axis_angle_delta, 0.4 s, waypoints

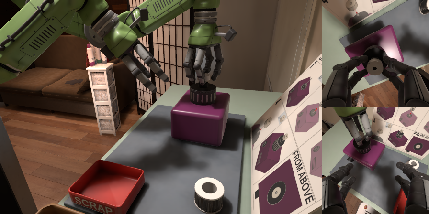R 539 131 228, 57 26 -78, 41 -91 0, 100, tips 18 -58 146, 18 57 147, -18 57 147, -18 -57 147. L 652 247 193, 0 0 -100, -55 -84 0, 34, tips 18 24 146, 18 -25 146, -18 -25 146, -18 24 146. Base. Camera 705 -377 382, -26 87 -42, 96 27 -4

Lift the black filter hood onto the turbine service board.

right position: 0.0 0.0 0.0; gripper: 10.0; thumb: 0.0 -0.1 0.0; index: 0.0 0.0 0.0; middle: 0.0 0.0 0.0; ring: 0.0 0.0 0.0
left position: 0.1 0.0 0.0; rotation: 0.00 0.00 -1.00 52.4; gripper: 3.3; thumb: 0.0 0.1 0.0; index: 0.0 0.0 0.0; middle: 0.0 0.1 0.0; ring: 0.0 0.0 0.0
base: 0.0 0.0 0.0
